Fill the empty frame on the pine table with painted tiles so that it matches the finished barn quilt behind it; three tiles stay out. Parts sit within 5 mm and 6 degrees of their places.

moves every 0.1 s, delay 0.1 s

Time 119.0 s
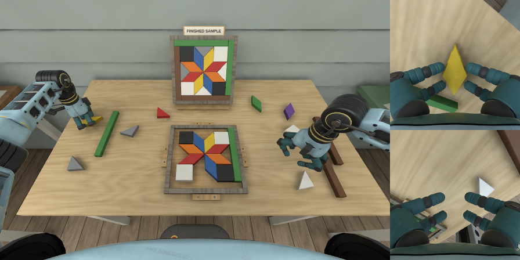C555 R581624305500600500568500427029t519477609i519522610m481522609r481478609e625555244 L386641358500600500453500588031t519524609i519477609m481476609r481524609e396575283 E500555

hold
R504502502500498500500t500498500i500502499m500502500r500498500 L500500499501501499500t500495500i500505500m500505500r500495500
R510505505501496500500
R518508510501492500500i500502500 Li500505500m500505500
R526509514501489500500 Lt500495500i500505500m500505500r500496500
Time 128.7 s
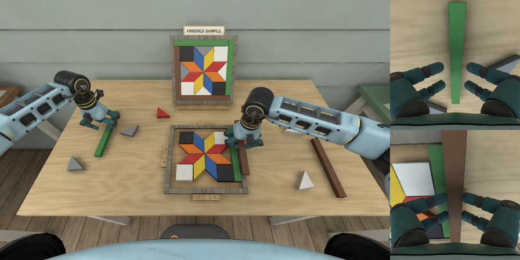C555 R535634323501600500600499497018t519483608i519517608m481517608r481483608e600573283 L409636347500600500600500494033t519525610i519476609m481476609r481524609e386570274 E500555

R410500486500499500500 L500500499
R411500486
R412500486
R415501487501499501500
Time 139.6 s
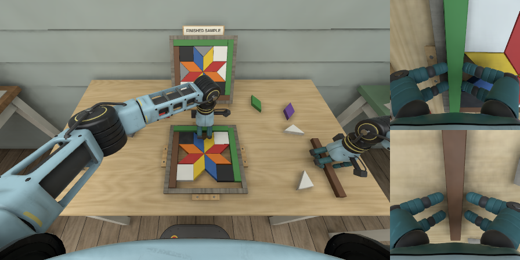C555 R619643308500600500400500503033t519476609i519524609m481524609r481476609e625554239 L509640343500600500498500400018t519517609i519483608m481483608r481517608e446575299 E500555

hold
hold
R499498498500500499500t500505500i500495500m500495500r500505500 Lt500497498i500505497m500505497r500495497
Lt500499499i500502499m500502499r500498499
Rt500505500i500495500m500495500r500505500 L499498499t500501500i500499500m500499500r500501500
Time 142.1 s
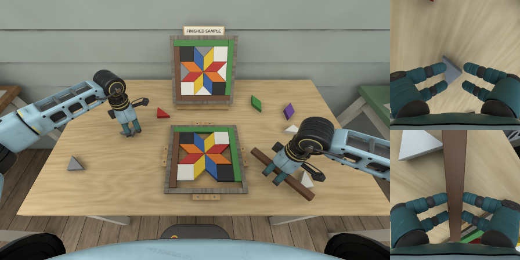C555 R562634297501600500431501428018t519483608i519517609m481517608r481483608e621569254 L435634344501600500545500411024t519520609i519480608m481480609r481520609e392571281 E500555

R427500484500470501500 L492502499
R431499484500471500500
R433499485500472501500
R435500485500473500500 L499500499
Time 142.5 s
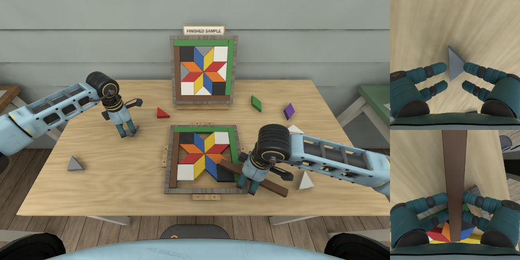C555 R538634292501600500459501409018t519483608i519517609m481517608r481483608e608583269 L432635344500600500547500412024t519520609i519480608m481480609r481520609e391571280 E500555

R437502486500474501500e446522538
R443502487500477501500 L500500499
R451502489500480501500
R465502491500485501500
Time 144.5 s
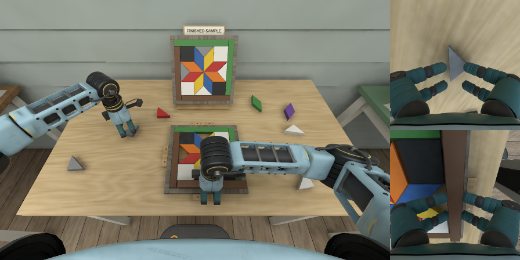C555 R510636287500600500498500400018t519483608i519517609m481517608r481483608e586590282 L432635344500600500547500412024t519520609i519480608m481480609r481520609e391571280 E500555

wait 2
R500500499 L501500499t500501500m500499500r500501500
R499502500 L502502499
R499503500 L502504499
R500505500 L502505499499499499500
R500505500 L502506499
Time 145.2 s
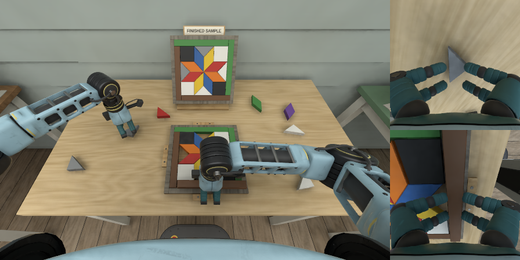C555 R510637287500600500498500400018t519483608i519517609m481517608r481483608e586591282 L433636344500600500547500412025t519521609i519480608m481479609r481521609e392571280 E500555

R500505500 L502505499
R499504501 L502505499
R497502502500499500500 L502505499
R496501502 L501505499
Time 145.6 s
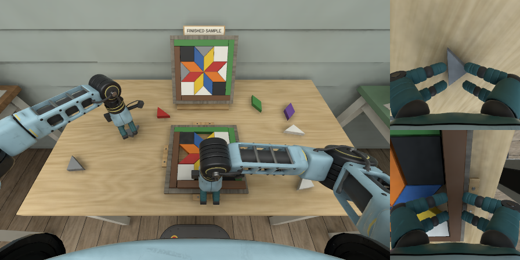C555 R510638287500600500498500400018t519483608i519517609m481517608r481483608e585591282 L433638344501600499548499412025t519521609i519480608m481479609r481521609e392572280 E500555

R496500502 L501505500
R497501502 L500505499
R499504501 L500505499
R500505500 L500504499
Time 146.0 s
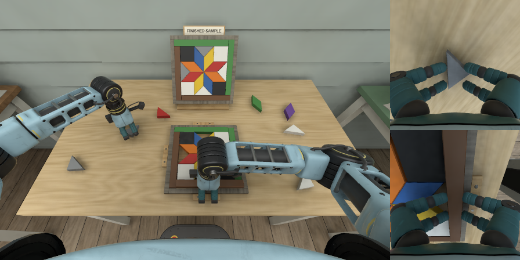C555 R509639288500600500499500400018t519483608i519517609m481517608r481483608e584591283 L433640344501600499548499412025t519521609i519480608m481479609r481521609e393573280 E500555

R501504499
hold
R501501498
hold
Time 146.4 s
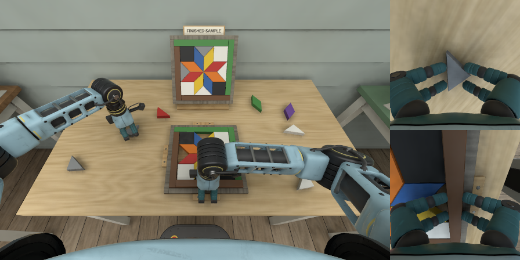C555 R509640288500600500499500400018t519483608i519517609m481517608r481483608e585592282 L433641344501600499548499412025t519521609i519480608m481479609r481521609e393573280 E500555

hold
hold
Rt500502499i500495497m500495497r500504498 L501499499501500501500t500495500i500504500m500505500r500495500
R501499499t500501500i500499500m500499500r500501500
R501498499t500498500i500502500m500502500r500498500 L501499499501501501500t500495500i500504500m500505500r500495500
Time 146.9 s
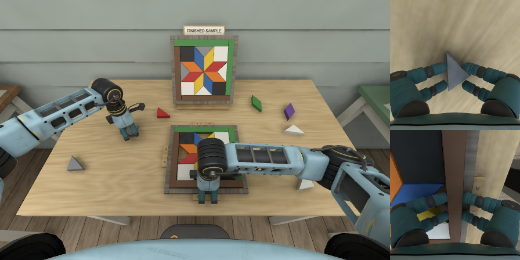C555 R509640288500600500499500400019t519482609i519518609m481517608r481482609e585592282 L433641344500600500548500412019t519518609i519482608m481482609r481518609e393573280 E500555

R501496499t500498500i500503500m500503500r500498500 Lt500495500i500504500m500505500r500495500
R501491499 Lt500495500i500500501m500499500r500501500
R502486500 L500499499t500499500i500501500m500501500r500498499
R507482504t500499500r500499500 L500499499t500498497i500504497m500504497r500495496
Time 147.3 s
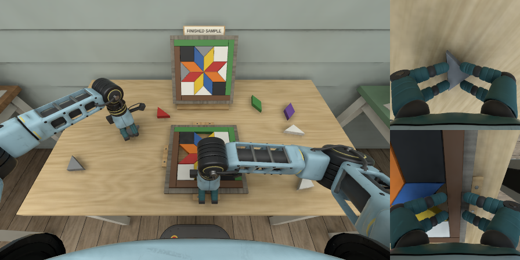C555 R509638288500600500499500400024t519480609i519520609m481520609r481480609e585591283 L433641344500600500547500412015t519514610i519483609m481483609r481517609e393573281 E500555

R514481508 L500497499t500496496i500507495m500508495r500492495
R526482515500501500500 L500493499t500497497i500505497m500506497r500494497
R539484522500502500500 L501489499
R553489531500503500500 L504484497500498500500
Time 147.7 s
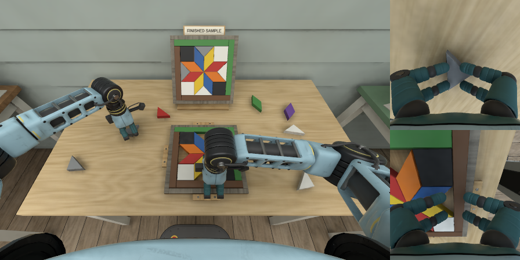C555 R516632292500600500498500400025t519479609i519520609m481520609r481480609e591587282 L433639344500600500547500412014t519515609i519484608m481484609r481516609e392572280 E500555

R565494538500504499500 L507481496500497500500
R573498543500504499500 L511480494500494500500
R578499546501505499500 L515480492500492500500
R579499546501505500500 L521486488500488500500
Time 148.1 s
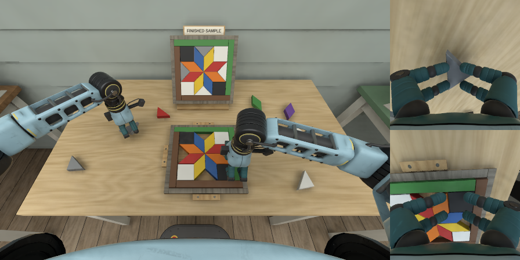C555 R537631305500600499493499400025t519479609i519520609m481520608r481480609e607579273 L436633343500600500552500414014t519515609i519484608m481484609r481516609e392571280 E500555

R579498547501505500500 L527492486500486500500
R579498546501505500500 L533497483500482500500
R579499546501505499500 L537499481500480500500i500506497m500506496r500493496
R579499546501505499500 L541500478500477500500t500496497i500507496m500507495
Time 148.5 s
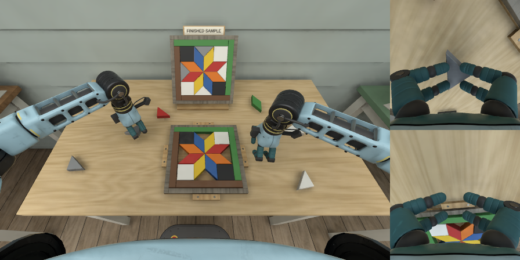C555 R563631320499600499488499401025t519479609i519520609m481520608r481480609e615571265 L445632338500600501566501425014t519515609i519484608m481484609r481516609e393572282 E500555

R579500547501504499500 L543500477500476500500m500508495r500492495
R577502546501504499500 L545500476500475500500
R574504544501504499500 L546500476500474499500
R564507537501504499500 L546500476500474499500
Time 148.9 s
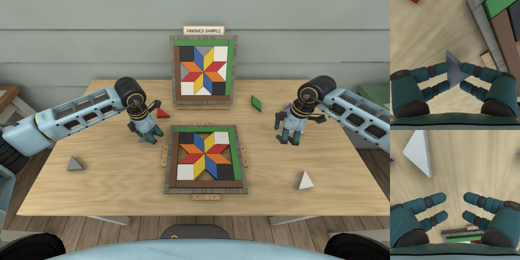C555 R588631335499600499483499401025t519479609i519520609m481520608r481480609e616569264 L459632331499600501584501446014t519515609i519484608m481484609r481516609e398575285 E500555

R551509530 L546500475500474499500
R534509520501502499500 L545500476500474500500
R521507512 L543500477500475499500
R510504506501501499500 L539501479500478499500
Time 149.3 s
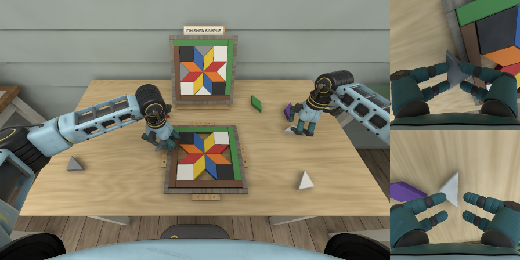C555 R602634343499600500481499402025t519479609i519520609m481520608r481480609e614570267 L474632323499600501596501472014t519515609i519484608m481484609r481516609e406579288 E500555

R504502503 L535501481500480499500
L529502483500484499500
L524502487500487499500
L517502490500491499500
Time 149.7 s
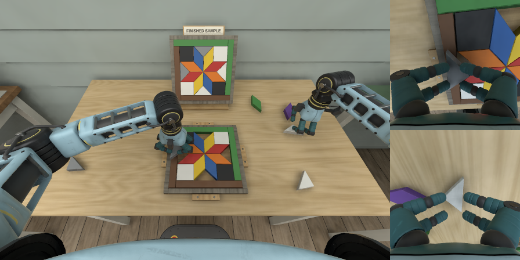C555 R603635344500600500480500402025t519479609i519520609m481520608r481480609e613570268 L484633318500600501600501492014t519515609i519484608m481484609r481516609e413583290 E500555

L511502493500494500500i500506497m500507496r500493496
L505501496500496500500t500497498i500505497m500506496r500494496
L502501497
hold
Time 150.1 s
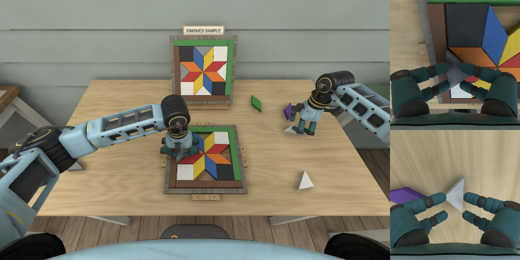C555 R603635344500600500480500402025t519479609i519520609m481520608r481480609e613570268 L487633316499600500600501498014t519515609i519484608m481484609r481516609e415584291 E500555

hold
L499500499
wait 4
R498499499 L498500499
hold
L498500499
hold
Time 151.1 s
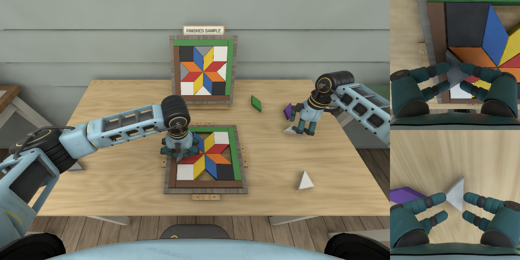C555 R603635344500600500480500402025t519479609i519520609m481520608r481480609e613570268 L487634316500600500600500498014t519515609i519484608m481484609r481516609e415584291 E500555

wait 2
R499501498 L499501500500499503500
R499503498 L499502501500499505500
R499505498500501500500 L499504501
R499506498 L499505500
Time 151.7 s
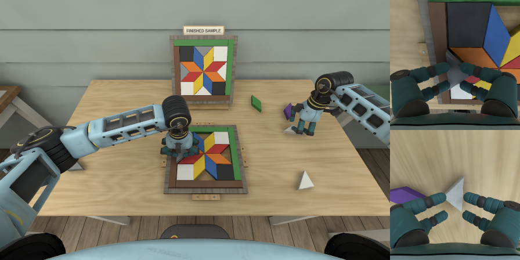C555 R603636344500600500480500402025t519479609i519520609m481520608r481480609e613570268 L487634316496600500600504498014t519515609i519484608m481484609r481516609e417584291 E500555

R498506497 L499506500
R498506497 L499506499
R499506498 L499505499
R499505498 L499505499
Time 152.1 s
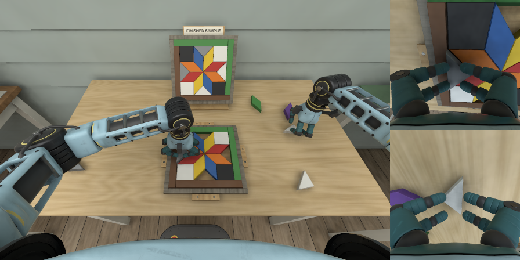C555 R603638343500600500479500402025t519479609i519520609m481520608r481480609e613571268 L487636317495600500600505499014t519515609i519484608m481484609r481516609e417584291 E500555

R499505499 L499504499
R499504499 L499504499
R499505499
R499504499
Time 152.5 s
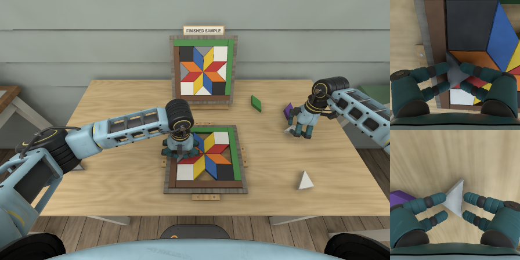C555 R603640343500600500479500402025t519479609i519520609m481520608r481480609e613572268 L487637317495600500600505499014t519515609i519484608m481484609r481516609e417585291 E500555

R499503499
hold
hold
hold
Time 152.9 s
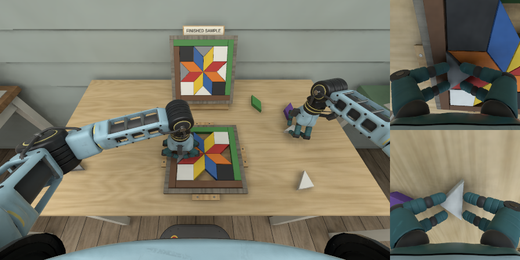C555 R603641343500600500479500402025t519479609i519520609m481520608r481480609e613572268 L487638317495600500600505499014t519515609i519484608m481484609r481516609e417585291 E500555

Rt500505500i500495500m500496500r500505500 L498499499500500497500t500498499i500504499m500504498r500495498
R499499499500501499500 L498499499500500495500t500499499i500501499m500501499r500498499
Rt500505500m500496500 L498498499t500501500i500499500m500499500r500501500
R499499499t500505500i500495500m500496500r500505500 L498497499500500497500t500503500i500496500m500496500r500503500
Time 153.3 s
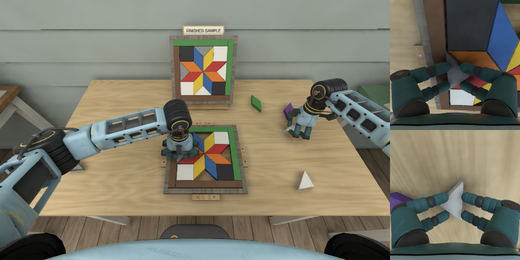C555 R603641343500600500479500402017t519484609i519517609m481517609r481484609e612572268 L487637316499600500600501499015t519515609i519484608m481484609r481517609e415585290 E500555

Rt500499500i500501500m500500501r500502500 L499493499t500505500i500495500m500495500r500505500
Rt500502498i500497498m500498499r500503498 L498489499t500505500i500497500r500503500
R500499499i500496497m500497498r500504497 L492485499500498500500i500498500r500502500
R499497499i500496498 L482484498500495500500
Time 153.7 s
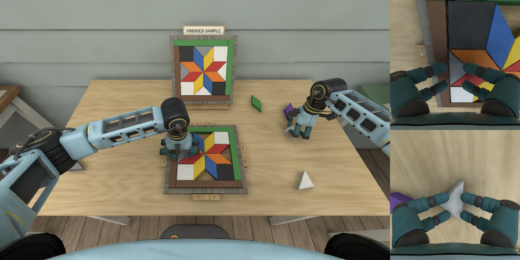C555 R603641343501600500478500402015t519484609i519516608m481516608r481484609e613572268 L486635316500600500600500499024t519520609i519480608m481479609r481520609e414584290 E500555

R499493498 L468486496500491500500i500499501
R498489498500499500500t500503498m500497498 L454490494500488500500
R496484497500498500500i500495498m500496498r500505497 L438494492500485500500
R492481496500495500500i500495497 L427497491499482500500
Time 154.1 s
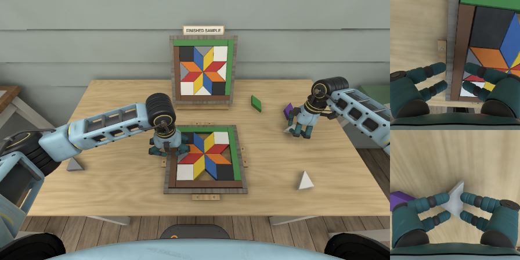C555 R602638343501600500479500402015t519484609i519516609m481516608r481484609e613571268 L473631315500600501599500511026t519521609i519479609m481479609r481521609e403581285 E500555

R486479494500491500500 L420499490499479500500
R479481492500486500500 L417499490499478500500
R471486488500480500500 L414500490500478501500
R463492485500475500500 L412500489500478501500
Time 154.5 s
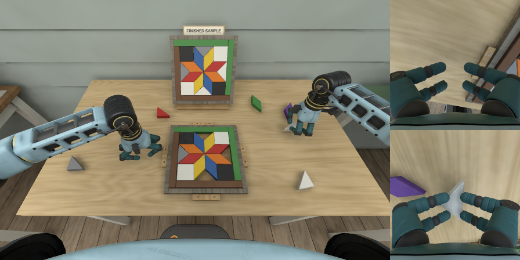C555 R597633341501600500492500400015t519484609i519516609m481516608r481485609e615569267 L448631313501600500594499533026t519521609i519479609m481479609r481521609e384574269 E500555

R456497482500469500500 L410500489500477501500
R450499479499465500500t500504498i500494497m500495497r500506496 L408500489499476501500
R444500477499461500500t500504497i500493495m500494496r500507495e497501504 L406502489499476501500
R441500476499459501500t500505497i500492495m500493496r500508495 L407504489500476501500
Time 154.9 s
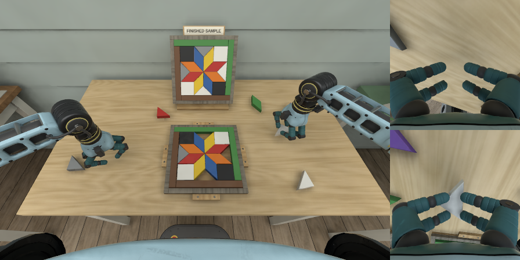C555 R582632336501600500529500404015t519484609i519516609m481516608r481485609e615570267 L419631311501600500582500557026t519521609i519479609m481479609r481521609e373561251 E500555

R439500476499457501500 L415507490500478501500
R438500476499457501500 L427509491500481501500
R438500475499457501500 L447508493500486501500
R439500475499457501500 L465506495501491501500
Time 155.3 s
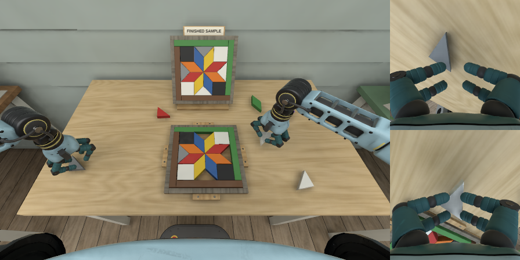C555 R562632329501600500570499428015t519484609i519516609m481516608r481485609e612572271 L394634308500600500568500573026t519521609i519479609m481479609r481521609e371551241 E500555

R441500476500458501500 L481503497
R443500477500460501500 L491501498
R449500479500464500500 L497500499500499500500
R455501481500468500500 L499500499
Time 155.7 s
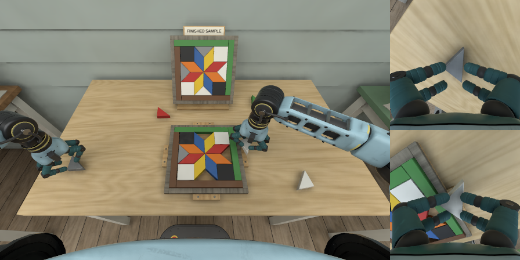C555 R543632321501600500594499466015t519484609i519516609m481516608r481485609e605575277 L389635308500600500565500576026t519521609i519479609m481479609r481521609e371550240 E500555

R463502484500473500500
R470503487499478501500
R479502490499485501500
R487502493500490501500t500503499i500494497m500495498r500505497
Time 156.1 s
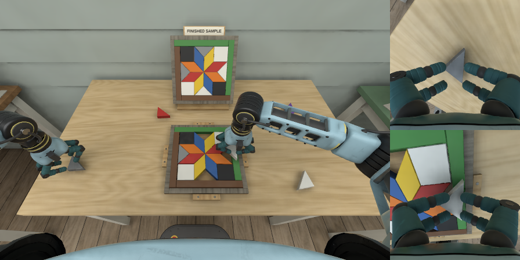C555 R533633317501600500600499492015t519484609i519516609m481516608r481485609e600577282 L389635308500600500565500576026t519521609i519479609m481479609r481521609e371550240 E500555

R493501496
R497501497500497501500t500503498
hold
R500500499
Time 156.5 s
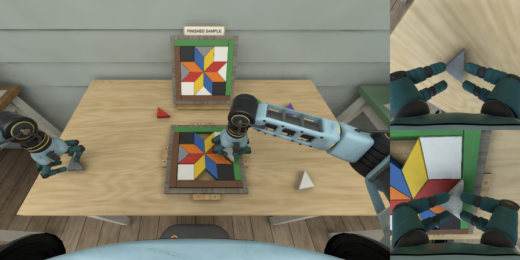C555 R530634316500600500600500498015t519484609i519516609m481516609r481484609e599578282 L389635308500600500565500576026t519521609i519479609m481479609r481521609e371550240 E500555

R500500499500500500500
hold
R501500499
hold
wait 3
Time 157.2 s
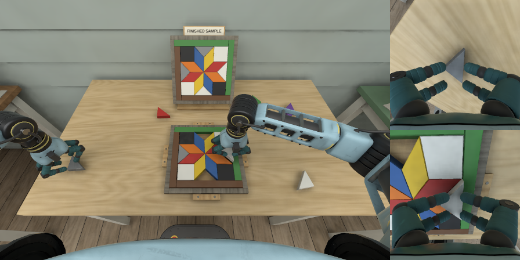C555 R530634316500600500600500498015t519484609i519516609m481516609r481484609e599578282 L389635308500600500565500576026t519521609i519479609m481479609r481521609e371550240 E500555

R502500499 L502499499
R503500499 L503499499
hold
hold
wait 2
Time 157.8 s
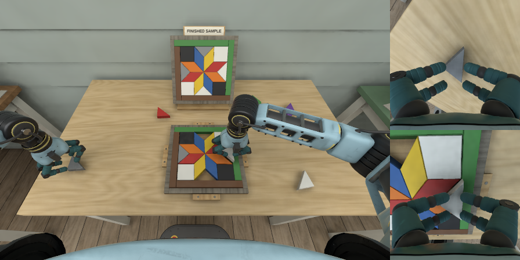C555 R531634316500600500600500498015t519484609i519516609m481516609r481484609e599578282 L390635308500600500565500576026t519521609i519479609m481479609r481521609e371550240 E500555

R501500499500500499500 L501500499
R500501498500500498500 L501502500500500501500
R500503498500500497500 L502504500
R500504498 L502505500
R500505499 L503506500
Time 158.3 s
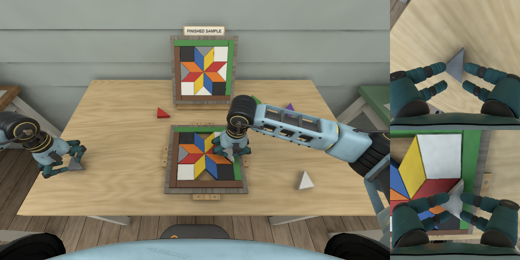C555 R531635316503600500600497498015t519484609i519516609m481516609r481484609e598578283 L390637308500600500565500576026t519521609i519479609m481479609r481521609e371551240 E500555

R501505499 L503506500
R501506499 L503505499
R501505499 L502505499
R501505499 L501505499
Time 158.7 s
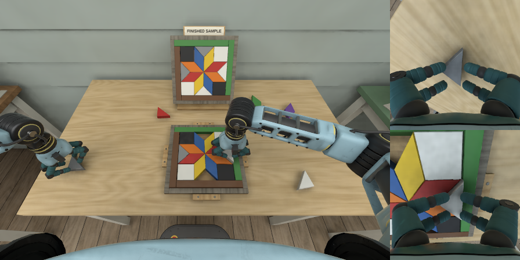C555 R531637316503600500600497498015t519484609i519516609m481516609r481484609e598579282 L391639308500600500565500576026t519521609i519479609m481479609r481521609e371552241 E500555

R501504499 L501505499
R501503499 L501505499
L501505499
L501504499
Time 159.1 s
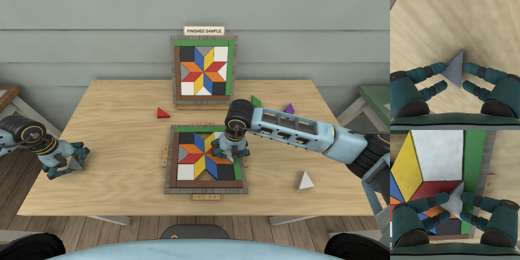C555 R531638316503600500600497498015t519484609i519516609m481516609r481484609e598579282 L391641308500600500565501576026t519521609i519479609m481479609r481521609e371553242 E500555

R501500499i500494496m500495497
hold
hold
R501500499501500502500t500502499i500495497m500496498r500504498 Lt500496500i500505500m500504500r500495500
R501499499501500504500t500501500i500498499m500499499r500502499 Lt500495500
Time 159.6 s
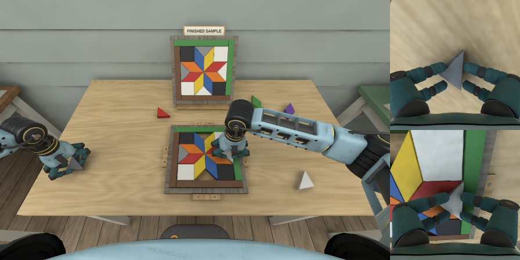C555 R531638316503600500600497498015t519484609i519516609m481516609r481484609e598579282 L391641308500600500565500576024t519520609i519480609m481480609r481520609e371553242 E500555

R501498499t500499500i500501500m500501500r500499500 L501499499501500499500i500505500m500505501r500495500
R501496499t500497500i500503500m500503500r500497500 Lt500495501i500505500m500505501r500495500
R501492499t500495500i500505500m500505500r500495500 Lt500501500i500500499m500505500r500495500
R502488499 L501499499500500500500t500499499i500503498m500502498r500498498
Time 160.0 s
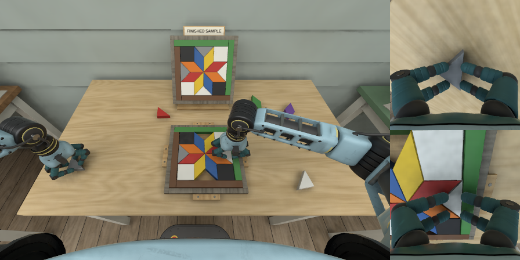C555 R531637316500600501600500498021t519481609i519518609m481518609r481482609e599579281 L391641308500600501565499576017t519516610i519483610m481484610r481515610e371552242 E500555

R507485497500502500500i500503500 Lt500497497i500506495m500505495r500496496
R515485494500504500500 L501497500t500495496i500509494m500508493r500493494
R527487488500508500500 L501493499t500496498i500507496m500506496r500495497
R539490483500510500500 L501489499i500508496m500507496r500494497
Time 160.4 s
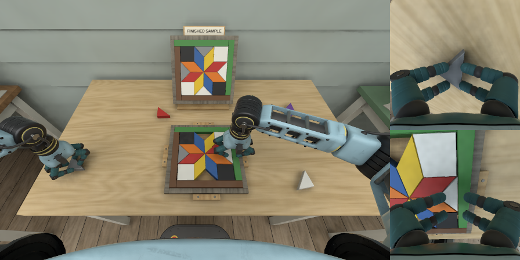C555 R535632315500600501600500494026t519479609i519521609m481521609r481479609e603576279 L391640308500600500565500576016t519516608i519484609m481484609r481515608e371552241 E500555

R550494478499514500500 L504484500i500508495m500507495r500493496
R559497476499516500500 L508481501500499500500t500495497
R563500474499517500500 L515480503500498500500m500508495
R565501473499517500500 L522481504500497500500i500509495
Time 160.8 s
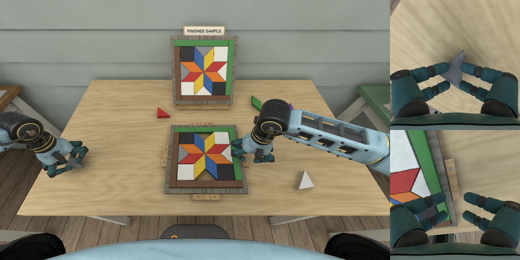C555 R551631307499600501597501478026t519479609i519521609m481521609r481479609e616571265 L393635309500600500564500577016t519516608i519484609m481484609r481515609e371551241 E500555

R565501472500517500500 L531486507500495500500
R565501473500518500500 L538492509500494500500
R566503472500518500500 L547496512500492500500
R566505473499518499500 L553499513500491500500
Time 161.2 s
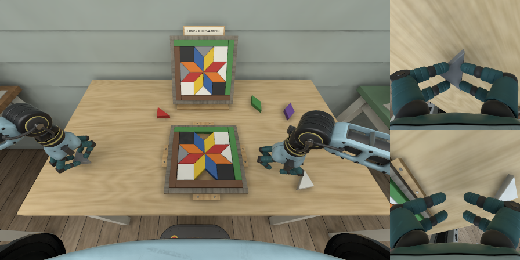C555 R572632299499600501591501459026t519479609i519521609m481521609r481479609e625558246 L403632312500600500559500581016t519516608i519484609m481484609r481515609e372555245 E500555

R561508474499516499500 L559499515500490500500
R554509478499515499500 L562499516500490500500
R540509483500511500500 L564499516500490500500e520534543
R527506488500507500500 L565500516500489500500e525533545
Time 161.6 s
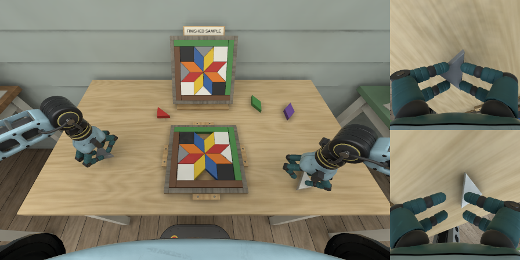C555 R590634291499600501583501444026t519479609i519521609m481521609r481479609e626547232 L423632316500600500550500587016t519516608i519484609m481484609r481515609e376566257 E500555

R515504492500504500500 L566500517501489500500e529530546
R508502496 L566499517501489499500
R503501498 L566499516501489499500
L565499516501489499500
